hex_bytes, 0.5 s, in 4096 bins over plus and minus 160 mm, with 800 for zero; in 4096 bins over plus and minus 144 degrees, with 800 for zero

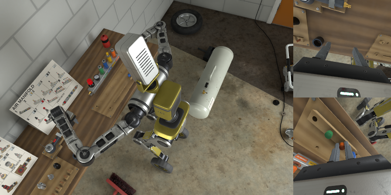R -269 1383 1046, 0 100 0, 51 0 -86, 16. L -606 1277 558, 0 100 0, 46 0 89, 70. Base. Camera 2234, -10 86 50, 99 12 0

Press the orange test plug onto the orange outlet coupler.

76F5BC4DD8007FF77AFF28008008008008008005DE800800800
